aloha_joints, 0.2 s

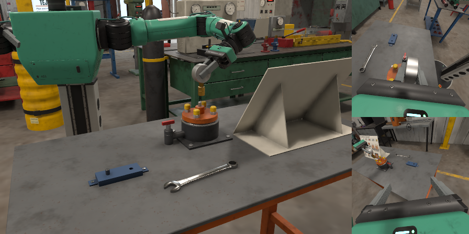R joints 68 48 -39 141 -103 73 33, 444 -81 336, 47 70 -53, 82 -58 -4, 110. L joints 74 104 -77 97 -32 77 -85, 422 546 221, 29 -77 -57, -94 -34 -1, 26. Torso joints 655. Base. Camera 1394 374 426, -94 8 -35, 9 100 -2
[1.295, 1.820, -1.349, 1.701, -0.553, 1.339, -1.488, 0.23, 1.179, 0.837, -0.683, 2.461, -1.801, 1.266, 0.584, 1.00, 0.655, 0.000, 0.000, 0.000]

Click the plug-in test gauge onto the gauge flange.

[1.287, 1.765, -1.332, 1.679, -0.568, 1.316, -1.461, 0.00, 1.179, 0.838, -0.682, 2.461, -1.801, 1.265, 0.584, 1.00, 0.655, 0.000, 0.000, 0.000]
